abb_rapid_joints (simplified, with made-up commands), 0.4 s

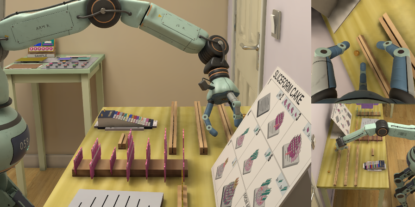R joints -5 60 50 -44 62 -85, 690 -94 56, 15 -60 -79, -32 73 -61, 74, tips 0 -45 147, 39 22 147, -39 22 147. Torso joints 258. Base. Camera 543 -1264 463, -5 96 -27, 100 5 -2
MoveAbsJ [-4.7,59.5,50.1,-44.1,62.4,-85.5], v10, fine, tool0;
g_MoveTo 73.7;
Set_thumb [0.0,-44.9,146.9];
Set_index [38.6,22.4,146.6];
Set_middle [-39.1,22.3,146.8];
Set_torso [257.8];
Set_base [0.0,0.0,0.0];

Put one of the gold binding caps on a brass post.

MoveAbsJ [-4.6,59.4,50.4,-44.2,62.0,-85.6], v10, fine, tool0;
g_MoveTo 71.3;
Set_thumb [0.0,-41.9,146.9];
Set_index [36.2,20.9,146.6];
Set_middle [-36.7,21.0,146.8];
Set_base [-0.1,0.1,0.0];
